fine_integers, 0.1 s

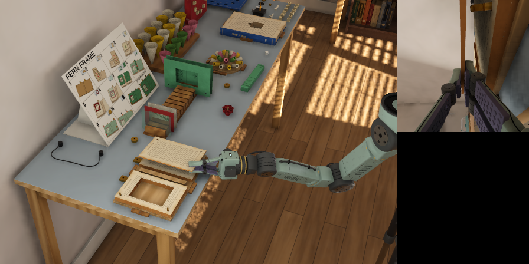R 809 249 52, 88 47 6, 0 12 -99, 3. Base. Camera 330 1406 1220, 29 -72 -63, -92 -38 1
80851,24854,5167,-13001,8735,-7761,288,0,0,0

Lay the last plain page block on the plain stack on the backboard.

80851,24853,4867,-12961,8715,-7768,0,18,-25,-1
